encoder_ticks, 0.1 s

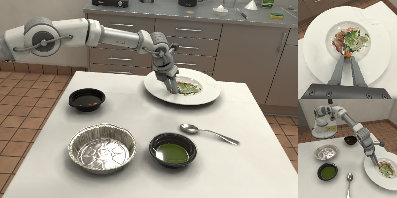R joints -25 68 -3 36 21 51 142, 718 377 37, 30 40 -86, 80 -60 0, 21. Torso joints 275. Camera 622 -560 555, 1 85 -52, 100 3 7
1765,2818,2018,2460,2290,2627,3661,21,275

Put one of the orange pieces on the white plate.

1762,2840,2016,2428,2289,2636,3668,28,275
